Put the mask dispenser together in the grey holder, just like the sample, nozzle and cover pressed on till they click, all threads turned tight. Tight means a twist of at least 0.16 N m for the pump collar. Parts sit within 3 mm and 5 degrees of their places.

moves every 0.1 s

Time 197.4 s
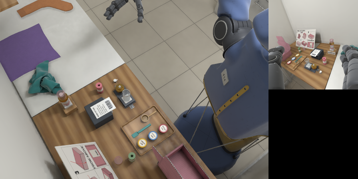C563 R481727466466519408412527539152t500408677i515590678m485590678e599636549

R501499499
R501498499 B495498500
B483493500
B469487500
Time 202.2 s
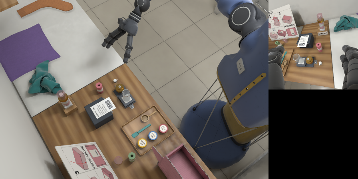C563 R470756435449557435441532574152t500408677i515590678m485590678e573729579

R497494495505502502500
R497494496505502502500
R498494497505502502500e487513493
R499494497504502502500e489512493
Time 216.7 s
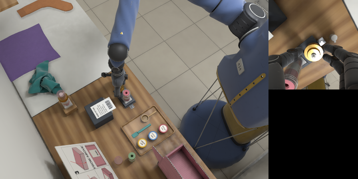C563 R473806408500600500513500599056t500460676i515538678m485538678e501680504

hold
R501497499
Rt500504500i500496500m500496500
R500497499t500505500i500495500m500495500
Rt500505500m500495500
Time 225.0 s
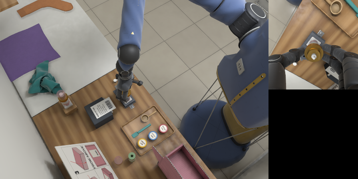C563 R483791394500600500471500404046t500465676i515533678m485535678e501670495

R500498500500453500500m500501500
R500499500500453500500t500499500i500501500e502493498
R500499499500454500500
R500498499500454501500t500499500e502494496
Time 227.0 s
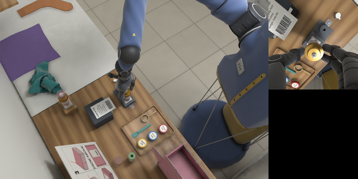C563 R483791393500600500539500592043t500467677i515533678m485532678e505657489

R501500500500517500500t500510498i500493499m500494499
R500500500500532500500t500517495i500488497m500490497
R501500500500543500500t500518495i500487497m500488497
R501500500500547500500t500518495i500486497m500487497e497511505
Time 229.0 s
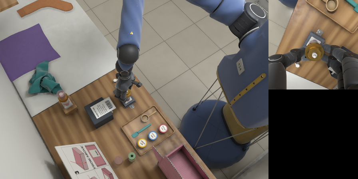C563 R483791394500600500445500417039t500469676i515532678m485530678e500675496

R502499499500525500500t500510497i500492498m500493498e503489497
R502499498500513500500t500508498i500493499m500494499
R501499499500504500500t500507498i500494499m500495499
hold
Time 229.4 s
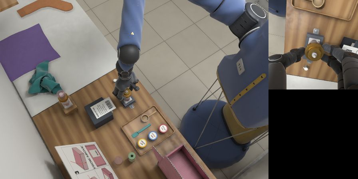C563 R483791394500600500427500432040t500469676i515533678m485531678e501672495

Rm500495499
Rt500505499i500495499m500496499
R502499499500495500500t500502500i500498500m500499500
R502498499500488500500t500499500i500501500m500501500
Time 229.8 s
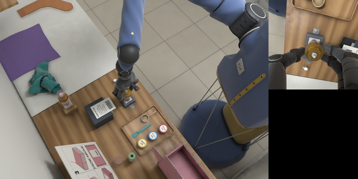C563 R483791394500600500428500430041t500468677i515533678m485531678e501671495

R501498499500474500500t500498500i500502500m500502500e501496499
R501499499500460500500t500497500i500503500m500503500
R501499499500454500500t500497500i500503500m500503500e502493498
R501499500500454501500i500501500
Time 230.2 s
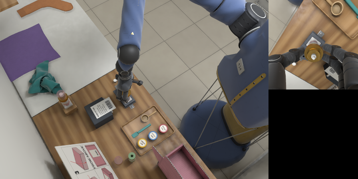C563 R483791394501600500474500403048t500465677i515536678m485534678e501669494

R500498499500454501500t500498500
R500498500500453500500e502493497
R500499500500453500500
R501498499500452500500e502492496
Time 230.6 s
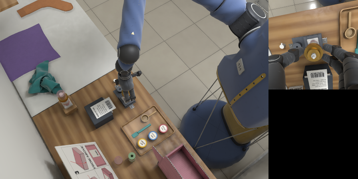C563 R483791394500600500544499410050t500463677i515536678m485535678e503665493

R501499499501452500500
R501498498500452501500e502492496
R501499499500452500500
R501498499500452500500e503491497
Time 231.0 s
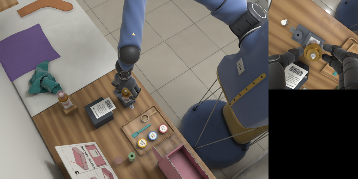C563 R483791394500600500593500464050t500463677i515536678m485535678e503661491

R501499499500452500500
R501498499500452501500
R501499499500453500500e502492496
R501499499500453500500
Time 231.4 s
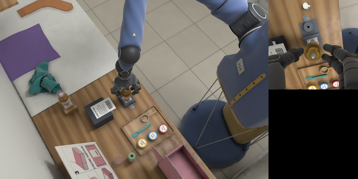C563 R483791394500600500593500536050t500463677i515536678m485535678e505656489

R501498498500452500500e503491496
R502498499500452500500
R502498499500452500500e503491496
R502499500500452500500
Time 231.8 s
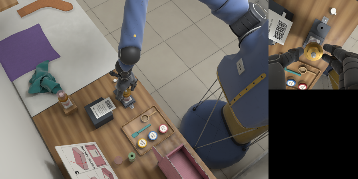C563 R483791394501600500545500589050t500463677i515536678m485535678e506652486

R502499499500452500500e503492495
R501499499500452500500
R501498499499452500500e505489495
R502498500499453500500t500501500i500499500m500499500
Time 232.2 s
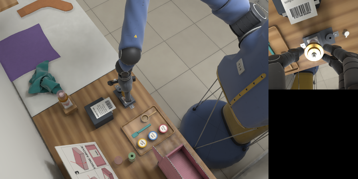C563 R483791394501600500473500596050t500463677i515536678m485535678e508647483

R502498500500459501500t500503500i500498500m500498500e499502501
R501499499500469501500t500507499i500495499m500495500e493517510
R501499500500482500500t500505500i500494500e492521513
Rt500505500m500495500e493519510
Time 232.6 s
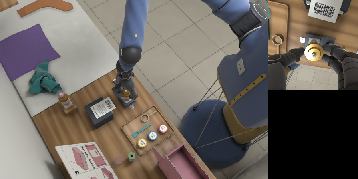C563 R483791394500600500431500573043t500467677i515533678m485532678e507650486

R501499499500502500500t500504499i500497499m500498499e493519509
R501500498500508500500t500511497i500493498m500493498e493518507
R501500499500520500500t500517494i500488496m500488496
R501500499500535500500t500517495i500487497m500487497
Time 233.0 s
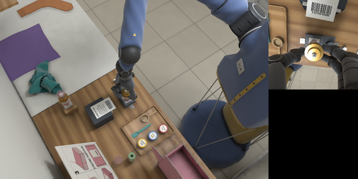C563 R483791394500600500443500582040t500469676i515532678m485531678e505656489

R501499499500544500500t500518495i500486497m500486497
R501499499500547500500e496511503
R501499499501547500500m500487497
R501500499500547500500
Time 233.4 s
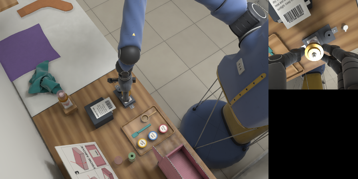C563 R483791393500600500509500600040t500469676i515532678m485531678e503661490

R501500500500546500500e497511505
R501500501500546500500
R501500500500547500500
R501500500500546500500e497511502
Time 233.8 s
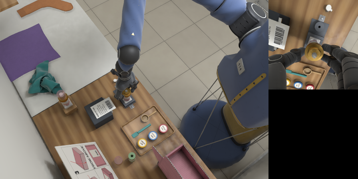C563 R482791394500600499572500569040t500469676i515532678m485531678e502665493

R501500500501543500500e500499500
R502500500500543500500e500500499
R502500500500545500500
R501500500500546500500e497511504
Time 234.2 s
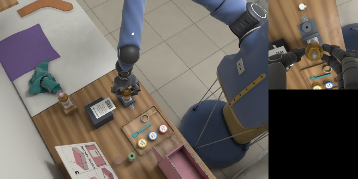C563 R482791394500600500600500508040t500469676i515532678m485531678e502666493

R501500500500546500500
R502500500500547499500e498509503
R502500500500547499500
R502500499500547500500
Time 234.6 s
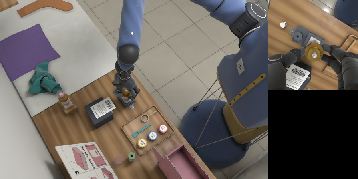C563 R482791394500600500581500441040t500469676i515532678m485531678e501670495

R503500499500546500500e497511503
R503500499500546500500
R502500499500547500500
R502500499500547499500e498510503
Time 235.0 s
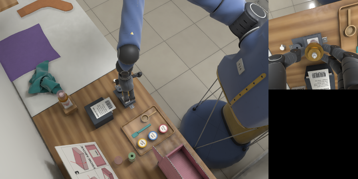C563 R483791394500600500522500402040t500469676i515532678m485531678e500674496

R502500499500542499500e500500500
R503500499500532500500e503487495
R503499499500520500500e505482495
R502499499500509500500
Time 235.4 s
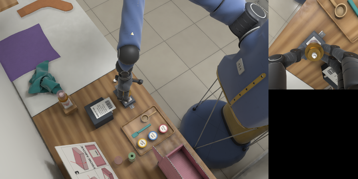C563 R483791394500600500472500404040t500469676i515532678m485531678e501669494

hold
R501500499
hold
R502500499500503500500
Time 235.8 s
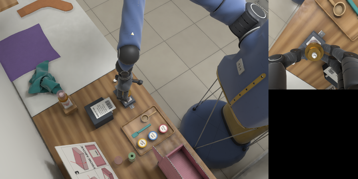C563 R483791394500600500470500404040t500469676i515532678m485531678e501669494

R502500499500508500500
R502500499500510500500
hold
hold
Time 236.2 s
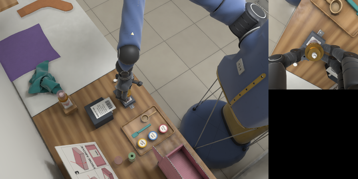C563 R483791394500600500461500408040t500469676i515532678m485531678e501669494

R501499499
hold
hold
hold
R501499499500500500500
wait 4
Rt500509498i500493499m500493499
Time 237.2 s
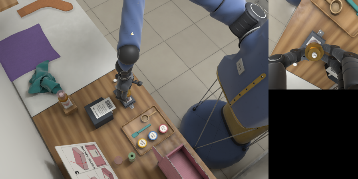C563 R483791394500600500462500408041t500468677i515532678m485532678e501669494

Rt500501500i500499500m500499500
Rt500499500i500501500m500501500
Rt500498500i500503500m500503500
Rt500497500i500504500m500504500
Rt500495500i500505500m500505500
Rt500495500i500502500m500503500
